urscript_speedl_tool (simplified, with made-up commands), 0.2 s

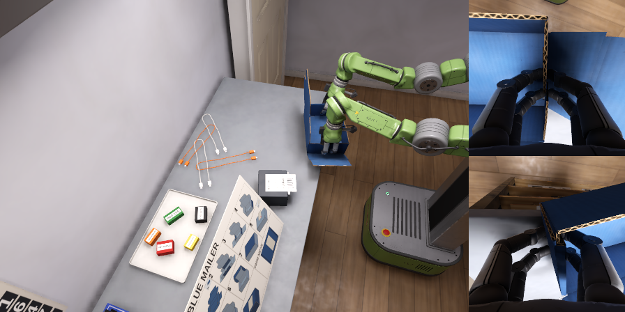R 341 1014 1017, -27 95 -13, -21 -19 -96, 3, tips 18 -6 141, 18 13 142, -18 19 144, -18 0 143. L 301 1002 780, -1 100 0, -8 0 -100, 1, tips 18 5 147, 18 -11 147, -18 -8 146, -18 9 146. Base. Camera 1036, -7 79 61, 100 9 0

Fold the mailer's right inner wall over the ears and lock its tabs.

right: speedl(in_tool([0.001, 0.003, -0.002, 0.00, 0.00, 0.00]), a=5)
right: rq_move(255)
right: set_thumb([0.000, 0.000, 0.000])
right: set_index([0.000, 0.000, 0.000])
right: set_middle([0.000, 0.000, 0.000])
right: set_ring([0.000, 0.000, 0.000])
left: speedl(in_tool([0.010, -0.006, -0.055, 0.12, -0.31, -0.01]), a=5)
left: rq_move(247)
left: set_thumb([-0.001, 0.026, -0.002])
left: set_index([0.000, -0.020, -0.002])
left: set_middle([0.000, -0.018, -0.002])
left: set_ring([0.000, 0.018, -0.001])
set_base([0.000, 0.000, 0.00])
